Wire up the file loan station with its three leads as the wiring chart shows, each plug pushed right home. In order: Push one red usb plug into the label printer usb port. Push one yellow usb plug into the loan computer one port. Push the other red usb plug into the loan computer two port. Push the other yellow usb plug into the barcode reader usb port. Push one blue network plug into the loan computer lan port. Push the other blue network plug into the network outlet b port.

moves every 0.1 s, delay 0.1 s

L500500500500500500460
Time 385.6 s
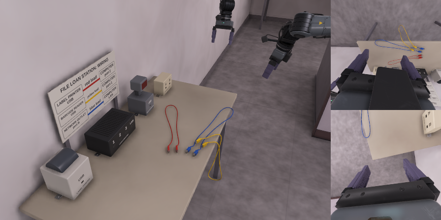C535 R580655644489595470412505547094e652570695 L616648535481597516439502420094e690575479

R507496503499501500500 L498499493498501500460
R518490508497502500500 L494497482494503499460
R529485514496503500500 L491498474490505497500
R537480517495504500500 L488501469487507496500e450486474
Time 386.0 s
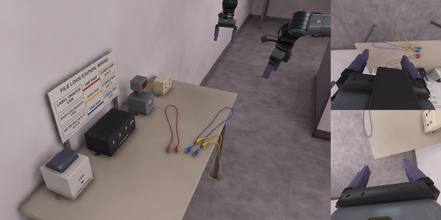C535 R586652646488594467413506548094e656571699 L615647530483598511437497423092e686573477

R542477519494504500500 L487503466485508495460e438475470
R543477520494504499500 L486504463485508494460e434468473
R543477520494504499500 L486503459486508493468e437461478
R543477519494504499500 L486501454487508492500e441454483
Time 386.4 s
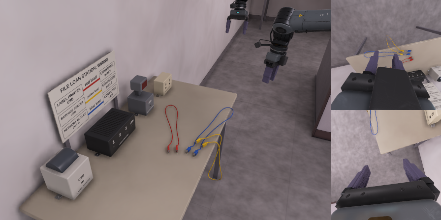C535 R604642655486591461416510553094e675570715 L608649515491599491427487433034e662564465

R543477519493504499500 L487498451489508491500e449452489
R542477520493503499500 L487495451490508491500e466465495
R543477520494503499500 L489494452490508491500
R544477520494504499500 L490494452491507492500
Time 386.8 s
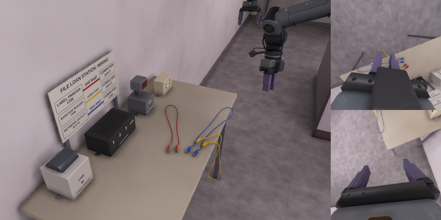C535 R624631663484587454419515557094e697563727 L602648493501597474418486445023e641545460

R543477520494504499500 L490493451492507492500
R543477520494503499500 L490493450492508491500
R542477520493503499500 L489495451491508490500
R542477519493504499500 L490497452491508489500
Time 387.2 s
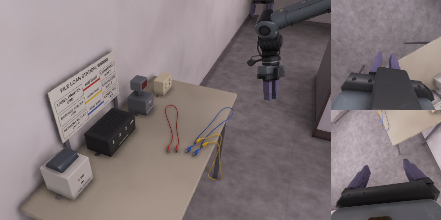C535 R643621672482583447423521560094e720548734 L597645471510592462411492456023e638541460

R536480517494504499500 L491499460492508490500e473487507
R528485513495502499500 L493501472494506493500e476491508
R516491508497501500500 L495501485496503496500e486496505
R506496503 L498500494e495500502
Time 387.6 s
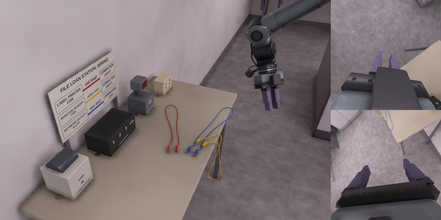C535 R658613678480579442426527562094e737527733 L593645456518585451406500466023e627535462

R501499500 Le499499500
hold
hold
hold
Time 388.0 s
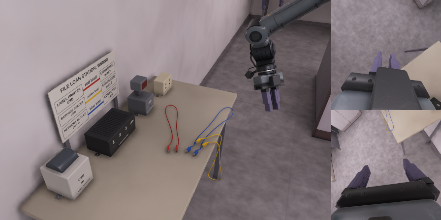C535 R659612679480578441426527562094e739524733 L593645455518585450406500466023e626535463

hold
B501501499
B507504493
B518510482
B530517471
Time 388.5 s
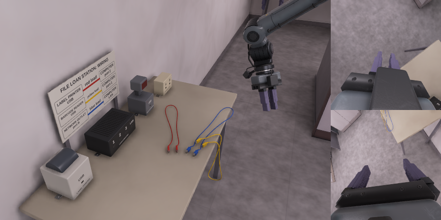C535 R658613679479579442427527563094e739524732 L589645456517585450405500467023e623535463

B539522461
B546526454
B551528450
B553529448
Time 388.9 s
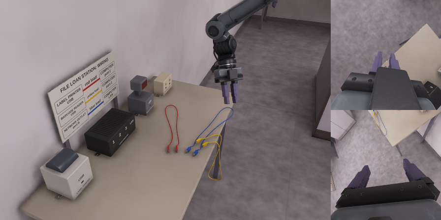C535 R648612681472579445436527572094e736524725 L552645469511585448402500480023e590535471

B551528450
B546525455
B538521462
B528516471
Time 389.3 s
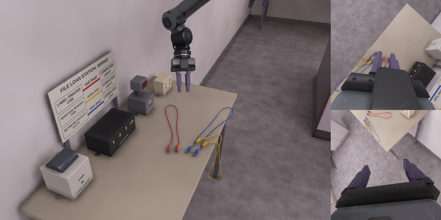C535 R636612686464578450447527580094e730524715 L510645490503585447400500494023e547535487

B517510482
hold
hold
hold
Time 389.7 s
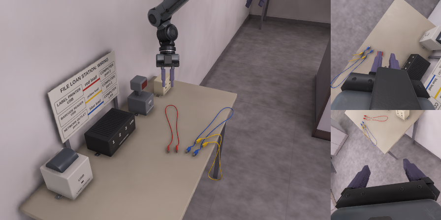C535 R633612687462579451451527583094e727524712 L498645498501585447400500499023e531535495

hold
hold
hold
hold
R500503500 L500503500
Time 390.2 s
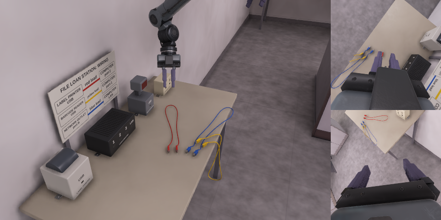C535 R634612687462579451451527583094e727524712 L499645498500585447400500499023e532535495

R500507500e500507500 L500507500e500507500
R500511500e500512500 L500511500e500511500
R500515499e500516500 L500516500e500516500
R500519500e500518500 L499519500e500519500
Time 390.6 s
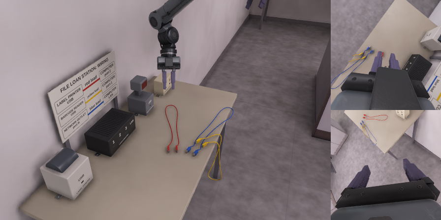C535 R634616687462579451451527583094e727527712 L499648498501585447400500499023e532538495

R500523500e499521501 L500523500e500522501
R500521500e499520500 L500521500e500521501
R500518500e500518500 L500518501e500518500
R500518500e500518500 L501518500e500518500
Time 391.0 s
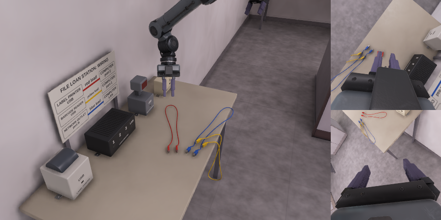C535 R634625687462578451451527583094e727536712 L498657498500585447400500499023e532547495

R500519500e500518500 L500519500e500519500
R500518500e500518500 L500519500e499518500
R500519500e500519500 L500519500e499519500
R500520500e500521500 L500520500e500520500
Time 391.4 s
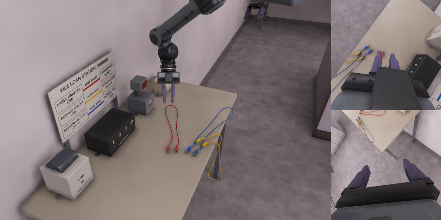C535 R634633687462579451451527583094e727544712 L499665498500585447400500499023e532556495

R500521500e500521500 L500521500e500521500
R500519500e500520500 L499520501e500520500
R500520500e500520500 L500520500e500520500
R500520500e500520500 L501520500e500519500
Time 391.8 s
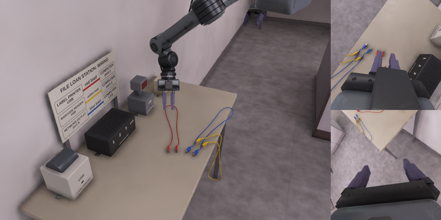C535 R634642687462579451451527583094e727554712 L498675498500585447400500499023e532565495

R500519500e500519500 L500519500e500519500
R500518500e500518500 L499518500e500518500
R500518500e500518500 L500518500e500517500
R500518500e500518500 L500518500e500517500
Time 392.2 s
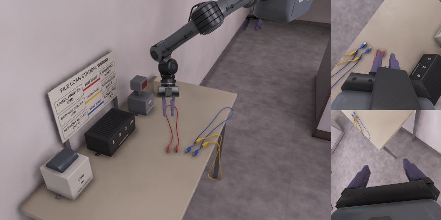C535 R634651687462579451451527583094e727562712 L499683498500585447400500499023e532573495

R500517500e500517500 L500517500e500517500
R500517500e500517500 L500517500e500517500
R500516500e500517500 L500516500e500517500
R500517500e500517500 L500517500e500517500
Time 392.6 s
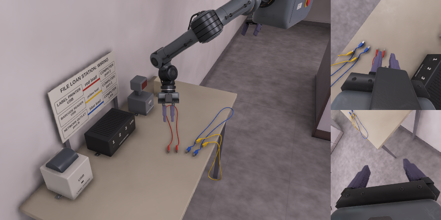C535 R634659687462579451451527583094e727570712 L499691498500585447400500499023e532581495

R500516500e500516500 L500517501e499516500
R500518500e500517500 L500518500e500517500
R501517500e500517500 L500517500e500517500
R500516500e500517500 L500516500e500517500
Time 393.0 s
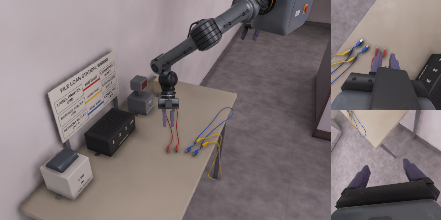C535 R634666687462579451451527583094e727578712 L499699498500585447400500499023e532589495

R500516500e500517500 L500516500e500516500
R500517500e500517500 L500517500e500517500
R500515500e500516500 L500515500e500515500
R500512500e501513499 L500511500e499512499
